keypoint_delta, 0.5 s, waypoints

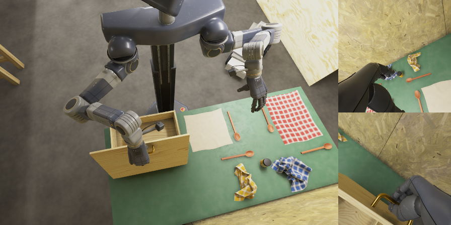R -107 793 140, -5 97 22, 23 23 -95, 0, tips 15 40 124, 22 50 125, 4 48 124, -12 50 121, -29 51 108. L 362 767 386, 0 100 0, -45 0 89, 96, tips 15 12 123, 21 -106 124, 4 -106 125, -13 -107 122, -28 -104 102. Base. Camera 2060, 0 92 39, 100 0 0

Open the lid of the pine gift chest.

R505496486499497508500500500t505528486i497483492m500497498r500494497l502496498 L501500501499500500499500500 B500500500
